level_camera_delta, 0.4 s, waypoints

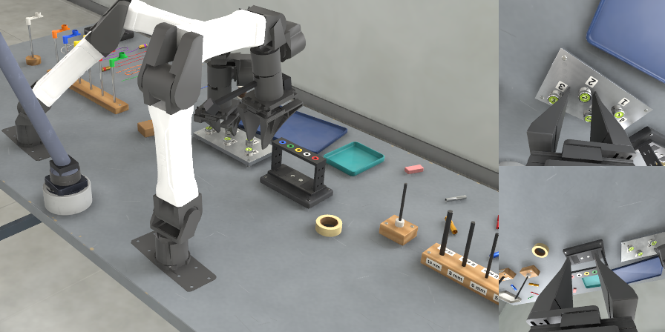R 35 722 1329, 13 99 11, -64 0 77, 42. L -33 857 1624, 1 100 0, 92 0 -39, 40. Camera 885, 1 51 86, 100 -3 0

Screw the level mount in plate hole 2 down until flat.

R500500500500500500500 L503492504500490497500
